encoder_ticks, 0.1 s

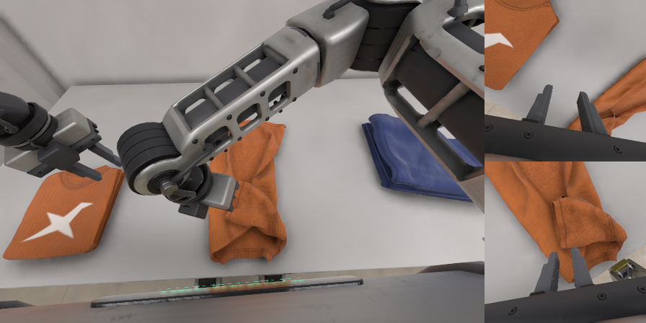R joints 99 -6 -104 114 -90 89 138, 263 30 923, 16 -23 -96, -35 -92 17, 20. L joints 77 81 -77 132 -90 79 82, 337 268 962, 11 -18 -98, 52 -82 21, 39. Torso joints 415. Base. Head -4 55. Camera 112 -5 1278, 57 -4 -82, -7 -100 0
3171,1982,860,3341,1026,3061,3618,20,2925,2973,1171,3546,1028,2951,2986,39,415,0,0,2048,2003,2673

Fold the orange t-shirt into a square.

3199,2067,912,3387,1043,3050,3530,20,2925,2973,1172,3546,1028,2951,2986,39,415,0,0,2048,2003,2672
